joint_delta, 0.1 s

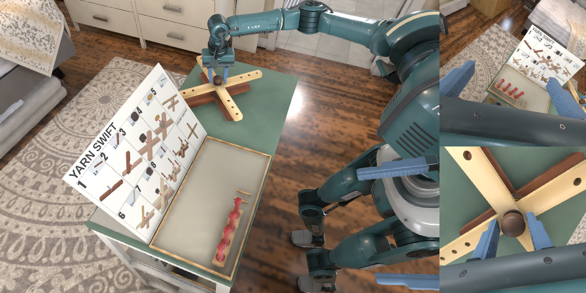R joints 73 49 -75 64 -101 88 -82, 554 -395 87, -1 0 -100, 99 12 -1, 42. L joints 40 90 21 141 -86 87 62, 335 298 463, 86 -9 -50, 1 -98 20, 110. Torso joints 445. Base. Camera 523 433 777, 1 -60 -80, -100 -5 2

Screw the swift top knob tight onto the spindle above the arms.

R506500490498507497227500
